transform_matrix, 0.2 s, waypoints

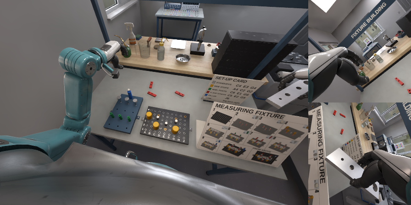R 527 -466 335, 6 -25 -97, 78 61 -11, 46, tips 15 15 125, 24 76 125, 6 76 126. L 498 271 384, 56 0 -83, -83 0 -56, 48, tips 15 -15 124, 24 -78 125, 7 -79 126. Base. Head 14 53. Camera 97 18 660, 58 15 -80, 25 -97 0
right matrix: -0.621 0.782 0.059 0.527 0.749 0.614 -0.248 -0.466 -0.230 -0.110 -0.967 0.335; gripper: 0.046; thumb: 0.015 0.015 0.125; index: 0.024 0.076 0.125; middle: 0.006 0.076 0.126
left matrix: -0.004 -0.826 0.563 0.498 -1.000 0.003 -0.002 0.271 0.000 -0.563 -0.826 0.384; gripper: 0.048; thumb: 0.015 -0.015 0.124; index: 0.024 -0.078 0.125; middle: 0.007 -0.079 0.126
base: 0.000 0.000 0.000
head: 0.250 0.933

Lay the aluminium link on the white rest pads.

right matrix: -0.589 0.807 0.042 0.531 0.781 0.582 -0.226 -0.411 -0.207 -0.100 -0.973 0.335; gripper: 0.032; thumb: 0.017 0.040 0.119; index: 0.023 0.063 0.124; middle: 0.006 0.063 0.122
left matrix: -0.008 -0.826 0.563 0.497 -1.000 0.003 -0.009 0.272 0.006 -0.563 -0.826 0.385; thumb: 0.015 -0.016 0.124
base: 0.000 0.000 -0.001
